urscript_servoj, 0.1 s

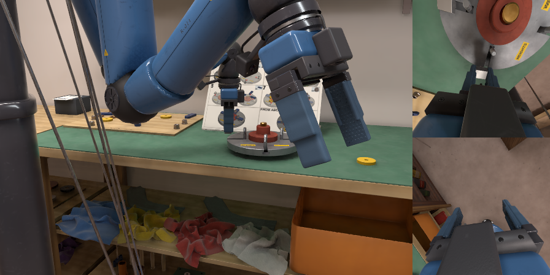R joints 72 -4 135 0 -104 0, 197 -576 224, 14 -43 -89, -95 -31 0, 94. L joints -16 11 93 0 -103 -15, 483 100 69, 0 0 -100, -51 -86 0, 25. Torso joints 801. Base. Camera -117 -852 337, 46 85 -26, 88 -48 -1
servoj([1.2596, -0.0623, 2.3565, 0.0025, -1.8219, -0.0042]) # right
rq_move(0) # right
servoj([-0.2816, 0.1840, 1.6175, -0.0029, -1.8056, -0.2539]) # left
rq_move(188) # left
set_torso([0.801])
set_base([0.000, 0.000, 0.0000])

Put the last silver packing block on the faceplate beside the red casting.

servoj([-0.2990, 0.1948, 1.6027, 0.0003, -1.7954, -0.2589]) # left
rq_move(255) # left
set_base([0.000, 0.000, 0.0003])
